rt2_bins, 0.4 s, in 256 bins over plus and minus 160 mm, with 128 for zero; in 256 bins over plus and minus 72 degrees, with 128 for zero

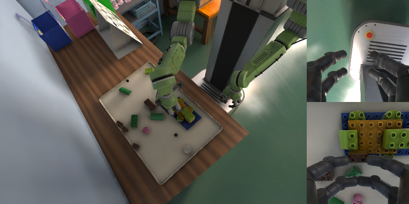R 485 71 823, 0 0 -100, -1 100 0, 25, tips 19 -20 131, 18 21 131, -18 6 127, -18 -7 127. L 125 193 559, 0 0 -100, 11 -99 0, 40, tips 18 28 146, 18 -28 146, -18 -28 146, -18 28 146. Base. Camera 640 332 1516, -15 -43 -89, -77 62 -17

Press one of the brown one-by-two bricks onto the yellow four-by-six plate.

0 126 128 126 127 122 129 235 128 128 128 128 128 128 128 128 128 128 128 128 128 128 128 128 128 128 174 128 128 128 128 128 128 128 128 128 128 128 128 128 128 128
